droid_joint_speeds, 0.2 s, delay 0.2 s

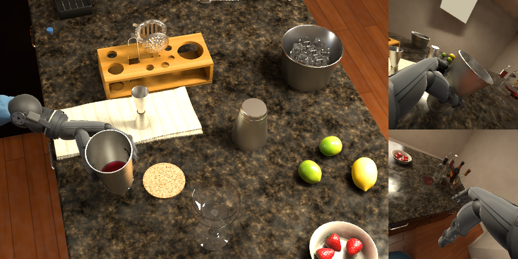R joints 109 3 -83 99 -108 99 -86, 425 79 369, 0 0 -100, 100 0 0, 96, tips 17 -13 122, 29 106 124, 6 107 125, -18 107 121. L joints -37 11 41 126 54 -28 45, 333 479 131, 81 -39 -45, -48 -87 -11, 74, tips 16 -4 126, 28 -94 125, 6 -94 125, -17 -93 121. Torso joints 524. Camera 818 -95 1170, -29 56 -78, 87 49 4

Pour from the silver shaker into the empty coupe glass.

[0.00, 0.00, 0.00, 0.01, 0.00, 0.00, 0.00, 0.00, 0.000, 0.000, 0.000, 0.000, 0.000, 0.000, 0.000, 0.000, 0.000, 0.000, 0.000, 0.000, 0.62, 0.34, -0.11, -0.27, -0.75, -0.44, -0.03, 0.39, 0.000, 0.000, 0.000, 0.000, 0.000, 0.000, 0.000, 0.000, 0.000, 0.000, 0.000, 0.000, 0.000]
